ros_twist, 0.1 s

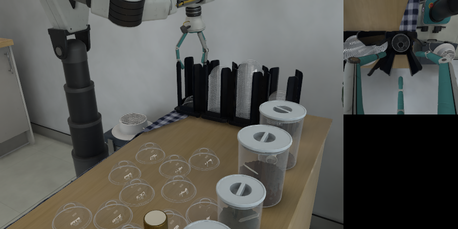R 399 282 193, 0 9 -100, -86 51 4, 99, tips 0 -56 199, 49 28 200, -48 28 200. Base. Camera 1008 -868 579, -49 76 -42, 85 52 -4

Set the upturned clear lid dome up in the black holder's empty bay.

twist: {linear: {x: -0.008, y: -0.019, z: 0.196}, angular: {x: 0.00, y: 0.00, z: 0.00}}
gripper: {position: 0.099}
thumb: {thumb_x: 0.000, thumb_y: 0.000, thumb_z: 0.000}
index: {index_x: 0.000, index_y: 0.000, index_z: 0.000}
middle: {middle_x: 0.000, middle_y: 0.000, middle_z: 0.000}
cmd_vel: {linear: {x: 0.000, y: 0.000}, angular: {z: 0.00}}
